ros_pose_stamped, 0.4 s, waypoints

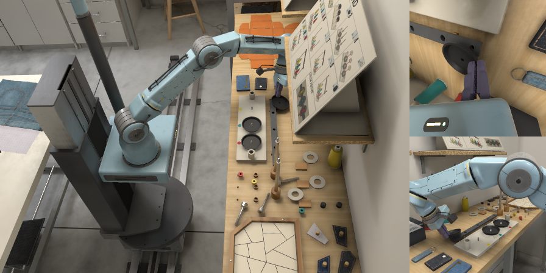R 632 196 38, -17 -43 -89, -38 86 -34, 2. Base. Camera 535 -960 1169, -13 63 -77, 99 8 -10
pose: {position: {x: 0.6322, y: 0.1957, z: 0.0378}, orientation: {x: 0.172, y: -0.956, z: 0.202, w: 0.123}}
gripper: {position: 0.0021}
base: {forward: 0.0000, left: 0.0000, turn_left: 0.000}

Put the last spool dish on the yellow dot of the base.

pose: {position: {x: 0.6308, y: 0.1953, z: 0.0455}, orientation: {x: 0.166, y: -0.957, z: 0.204, w: 0.123}}
gripper: {position: 0.0000}
base: {forward: 0.0000, left: 0.0001, turn_left: 0.000}
